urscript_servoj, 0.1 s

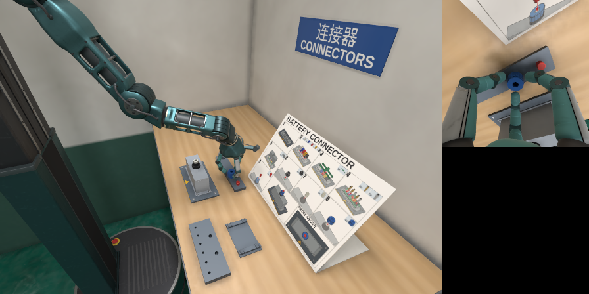R joints 19 24 51 38 -54 113, 531 -100 840, 0 0 -100, -86 -51 0, 41, tips 0 -29 152, 25 14 152, -25 14 152. Torso joints 834. Base. Camera 268 -743 1432, 27 78 -56, 94 -34 -2
servoj([0.3360, 0.4167, 0.8981, 0.6603, -0.9393, 1.9716])
rq_move(185)
set_thumb([0.000, -0.029, 0.152])
set_index([0.025, 0.014, 0.152])
set_middle([-0.025, 0.014, 0.152])
set_torso([0.834])
set_base([0.000, 0.000, 0.0000])

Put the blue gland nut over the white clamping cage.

servoj([0.3363, 0.4277, 0.8505, 0.6788, -0.9095, 1.9415])
rq_move(184)
set_index([0.025, 0.015, 0.152])
set_middle([-0.025, 0.015, 0.152])
set_base([0.000, 0.000, -0.0002])
